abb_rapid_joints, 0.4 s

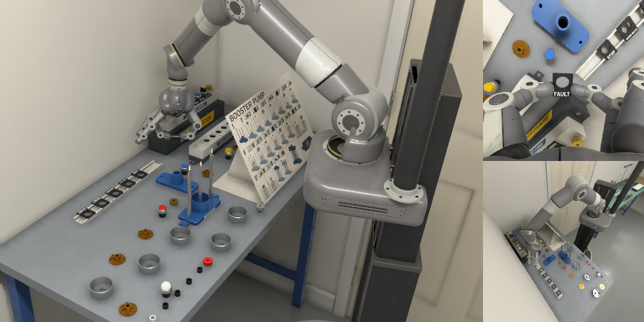R joints 16 50 -18 88 12 57 -81, 607 -270 970, 2 10 -99, 94 32 6, 26, tips 0 -27 158, 30 114 166, 0 22 160, -30 111 167. Torso joints 892. Base. Camera 139 1292 1903, 13 -84 -53, -98 -19 6
MoveAbsJ [16.2,50.5,-18.3,87.5,12.0,56.6,-81.4], vmax, fine, tool0;
g_MoveTo 26.0;
Set_thumb [0.0,-27.5,158.0];
Set_index [30.3,113.6,166.2];
Set_middle [0.0,21.8,160.2];
Set_ring [-30.3,111.0,167.4];
Set_torso [892.4];
Set_base [0.0,0.0,0.0];

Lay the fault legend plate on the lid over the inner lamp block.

MoveAbsJ [13.7,44.5,-26.8,95.9,20.4,54.7,-57.3], vmax, fine, tool0;
g_MoveTo 11.2;
Set_thumb [0.0,-25.2,157.1];
Set_index [30.3,113.5,166.3];
Set_middle [0.0,18.3,159.2];
Set_ring [-30.3,110.9,167.5];
Set_base [-0.1,0.0,0.0];
